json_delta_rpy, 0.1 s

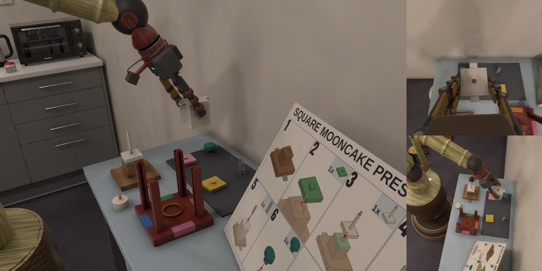R 610 34 185, 48 13 -87, 27 -96 0, 57. Camera 422 -817 486, 22 89 -41, 96 -27 -7

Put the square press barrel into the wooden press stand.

{"arm": {"position": {"x": -17.7, "y": 2.2, "z": 7.7}, "rotation": {"roll": -0.2, "pitch": 0.1, "yaw": -0.4}, "grip": 0.39}}
